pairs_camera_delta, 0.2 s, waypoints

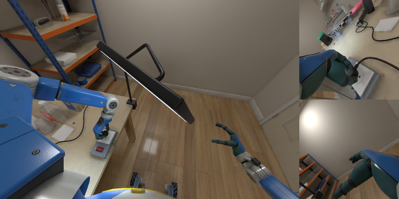R 373 185 611, -83 -35 44, 55 -62 55, 96, tips 15 -12 123, 21 106 124, 4 106 125. L -273 202 659, 0 67 74, 57 -61 55, 25, tips 15 -24 125, 22 -65 126, 4 -64 125. Base. Camera 708, 0 -67 -74

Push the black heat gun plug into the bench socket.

R: position x=+0 y=+0 z=+0 | L: position x=-1 y=+1 z=+0 rotation rx=+0.9 ry=-1.4 rz=-0.8 grip=-15 thumb thumb_x=+3 thumb_y=-18 thumb_z=-4 index index_x=-1 index_y=+11 index_z=-4 middle middle_x=+0 middle_y=+4 middle_z=-1 | base forward=+0 left=+0 turn_left=+0.0
